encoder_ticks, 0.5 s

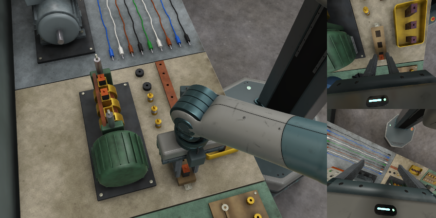R joints 125 64 -80 138 -48 104 -99, 323 -300 399, 0 0 -100, 0 100 0, 128. L joints 92 33 -112 99 -92 69 -40, 606 171 46, 0 0 -100, -96 28 0, 32. Torso joints 730. Camera 809 380 763, -29 -45 -85, -85 52 2
3473,2781,1134,3619,1504,3235,917,128,3100,2420,768,3177,1007,2832,1597,32,730

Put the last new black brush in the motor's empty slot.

3473,2781,1134,3618,1503,3236,917,128,3100,2419,768,3178,1005,2832,1600,23,730
